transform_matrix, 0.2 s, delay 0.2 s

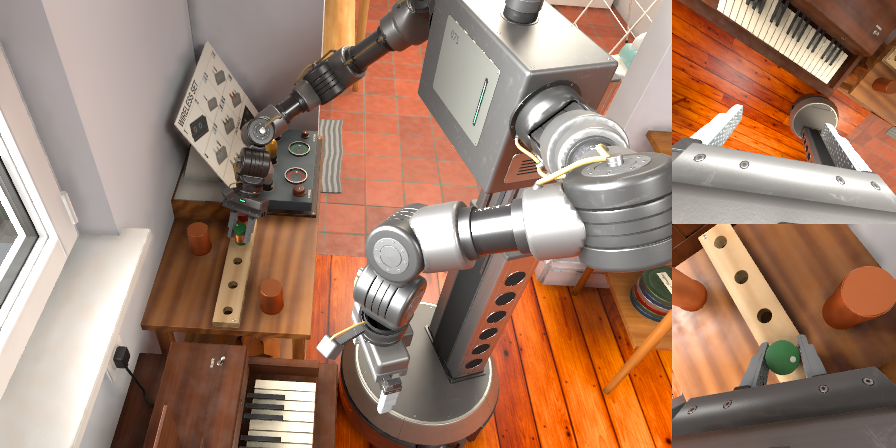R 571 -201 814, 31 39 -87, 79 -61 0, 38. L 450 445 1168, 0 0 -100, 0 -100 0, 110. Base. Camera 670 821 1941, -24 -65 -73, -96 28 6
right matrix: 0.531 0.789 0.308 0.571 0.686 -0.614 0.391 -0.201 0.497 0.004 -0.868 0.814; gripper: 0.038
left matrix: 1.000 0.000 0.000 0.450 0.000 -1.000 0.000 0.445 0.000 0.000 -1.000 1.168; gripper: 0.110
base: 0.000 0.000 0.000

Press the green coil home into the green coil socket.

right matrix: 0.532 0.789 0.308 0.571 0.686 -0.615 0.390 -0.201 0.497 0.004 -0.868 0.818; gripper: 0.023
